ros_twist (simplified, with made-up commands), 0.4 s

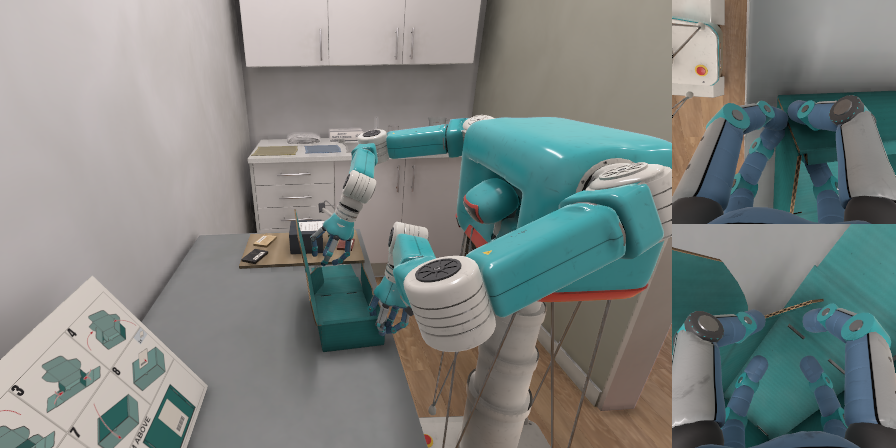R 491 -110 908, 42 4 -90, -90 8 -42, 43, tips 0 -28 123, 28 0 123, 0 28 123, -28 0 124. L 359 109 842, 19 9 -98, 54 82 18, 8, tips 0 14 120, 5 0 118, 0 -8 119, -13 0 120. Base. Camera 476 745 1374, -2 -92 -40, -100 2 -1

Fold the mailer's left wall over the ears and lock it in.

right_twist: {linear: {x: 0.027, y: -0.033, z: -0.097}, angular: {x: -0.04, y: -0.12, z: 0.17}}
right_gripper: {position: 0.043}
right_thumb: {thumb_x: 0.000, thumb_y: 0.000, thumb_z: 0.000}
right_index: {index_x: 0.000, index_y: 0.000, index_z: 0.000}
right_middle: {middle_x: 0.000, middle_y: 0.000, middle_z: 0.000}
right_ring: {ring_x: 0.000, ring_y: 0.000, ring_z: 0.000}
left_twist: {linear: {x: 0.000, y: 0.000, z: 0.000}, angular: {x: 0.00, y: 0.00, z: 0.00}}
left_gripper: {position: 0.001}
left_thumb: {thumb_x: 0.000, thumb_y: 0.000, thumb_z: 0.000}
left_index: {index_x: 0.000, index_y: 0.000, index_z: 0.000}
left_middle: {middle_x: 0.000, middle_y: 0.000, middle_z: 0.000}
left_ring: {ring_x: 0.000, ring_y: 0.000, ring_z: 0.000}
cmd_vel: {linear: {x: 0.000, y: 0.000}, angular: {z: 0.000}}
